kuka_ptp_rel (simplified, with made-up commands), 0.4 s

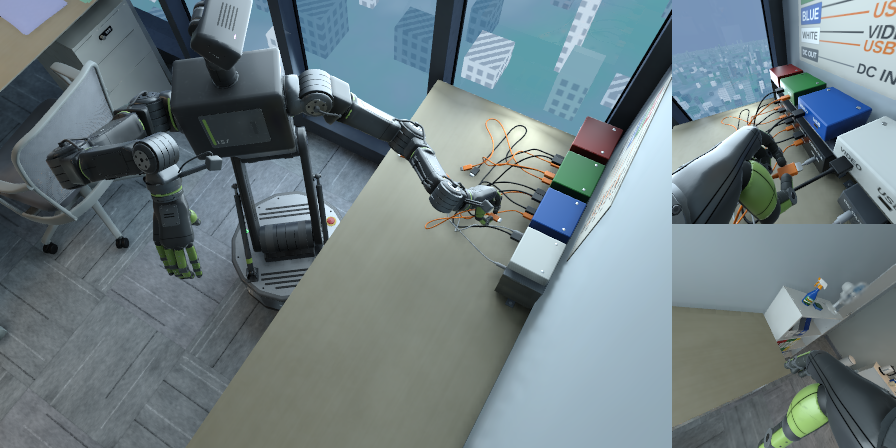R joints 123 19 -77 80 -96 101 -121, 502 -50 525, 0 0 -100, 100 0 0, 96, tips 15 -12 123, 21 106 124, 4 106 125, -13 107 122, -28 104 102. L joints 5 48 20 97 -3 -112 119, 338 668 154, 32 37 -87, 75 -66 0, 4, tips 18 -32 107, 19 -58 109, 6 -45 63, -10 -42 56, -22 -42 51. Torso joints 474. Base. Camera 989 278 1526, -45 -3 -89, 9 99 -8

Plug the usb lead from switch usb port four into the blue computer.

R: PTP_REL {A1 -0.08, A2 0.03, A3 -0.04, A4 -0.15, A5 -0.04, A6 -0.09, A7 -0.16}
L: PTP_REL {A1 -3.95, A2 1.58, A3 7.27, A4 -4.13, A5 0.84, A6 4.10, A7 -2.94}
L: GRIP(0.0)
